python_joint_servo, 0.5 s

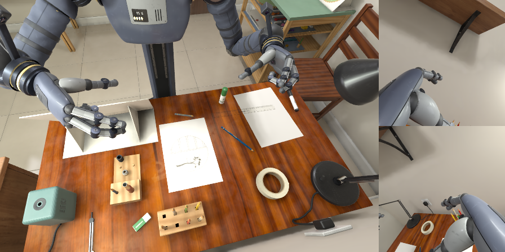R joints 50 37 -27 112 82 -62 62, 524 -51 406, -19 88 -43, 98 21 0, 96, tips 15 -12 123, 24 105 124, 6 106 125, -10 40 66, -21 39 60. L joints -15 26 34 140 66 -41 44, 447 293 371, 64 -74 -22, -74 -51 -43, 96, tips 15 12 123, 24 -105 124, 6 -106 125, -10 -40 67, -21 -39 60. Torso joints 690. Base. Camera 764 70 708, -50 7 -86, 9 100 3
right.servo_j([0.868, 0.650, -0.477, 1.951, 1.434, -1.088, 1.079])
right.gripper.move(0.096)
right.move_thumb(0.015, -0.012, 0.123)
right.move_index(0.024, 0.105, 0.124)
right.move_middle(0.006, 0.106, 0.125)
right.move_ring(-0.010, 0.040, 0.066)
right.move_little(-0.021, 0.039, 0.060)
left.servo_j([-0.253, 0.450, 0.598, 2.446, 1.159, -0.717, 0.773])
left.gripper.move(0.096)
left.move_thumb(0.015, 0.012, 0.123)
left.move_index(0.024, -0.105, 0.124)
left.move_middle(0.006, -0.106, 0.125)
left.move_ring(-0.010, -0.040, 0.067)
left.move_little(-0.021, -0.039, 0.060)
torso.move(0.690)
base.move(0.000, 0.000, 0.000)

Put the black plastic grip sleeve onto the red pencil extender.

right.servo_j([1.114, 0.801, -0.960, 1.901, 1.606, -0.998, 1.286])
right.move_index(0.024, 0.106, 0.124)
right.move_middle(0.005, 0.106, 0.125)
right.move_ring(-0.010, 0.040, 0.067)
left.servo_j([-0.251, 0.451, 0.599, 2.447, 1.158, -0.719, 0.776])
left.move_index(0.024, -0.106, 0.124)
left.move_middle(0.005, -0.106, 0.125)
left.move_ring(-0.010, -0.041, 0.066)
torso.move(0.689)
